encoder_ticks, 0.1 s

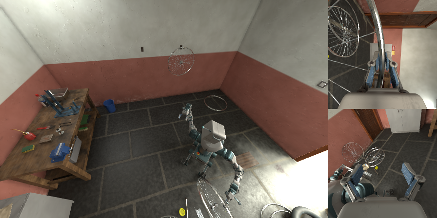R joints 138 146 -25 119 -33 89 18, 152 -432 1012, 93 14 -35, 0 -93 -36, 96. L joints 14 40 24 133 37 -36 -81, 579 392 684, 99 -11 -13, 12 -7 99, 15. Torso joints 18. Base. Camera 1049 -81 2141, -56 -41 -71, -62 79 3
3622,3712,1768,3402,1673,3065,2253,96,2208,2500,2317,3564,2471,1635,1123,15,18,0,0,2048

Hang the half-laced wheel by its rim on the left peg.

3624,3712,1765,3404,1672,3066,2252,96,2372,2473,2253,3591,2352,1481,1203,0,19,0,0,2048
